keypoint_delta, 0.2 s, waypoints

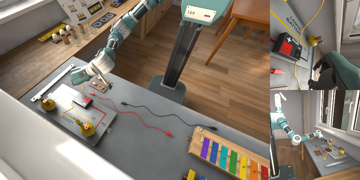R -290 537 420, -42 78 46, -81 -9 -58, 15, tips 15 26 124, 15 68 126, 7 44 75, -10 41 66, -21 39 59. Base. Camera 636, 1 83 56, 100 -1 0

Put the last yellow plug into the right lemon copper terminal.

R448508551543514496543517513t500499500i500500500m500499499r500500500l500500500 B500500500
